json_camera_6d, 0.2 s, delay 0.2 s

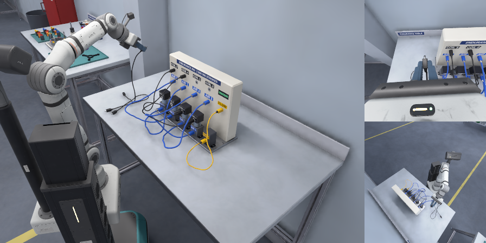R -193 -353 1310, 55 25 80, 68 42 -60, 13. Base. Camera 811, 0 -81 -58
{"arm": {"position": [-0.193, -0.353, 1.310], "rotation": [0.489, -0.870, -0.061, 0.680, 0.424, -0.599], "gripper": 0.013}, "base": [0.000, 0.000, 0.000]}

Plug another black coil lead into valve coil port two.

{"arm": {"position": [-0.146, -0.264, 1.278], "rotation": [0.611, -0.788, 0.078, 0.646, 0.439, -0.624], "gripper": 0.000}, "base": [0.000, 0.000, 0.000]}
